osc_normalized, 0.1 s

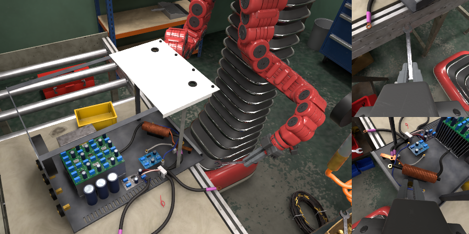R 456 159 117, 38 53 -76, 82 -58 0, 12. L 264 456 23, 54 -24 -81, -42 -91 0, 9. Camera 856 863 916, -37 -59 -72, -87 48 6

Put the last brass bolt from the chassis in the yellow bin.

[0.060, -0.115, 0.016, 0.008, -0.008, 0.025, 1.00, 0.000, 0.000, 0.000, 0.000, 0.000, 0.000, 1.00]
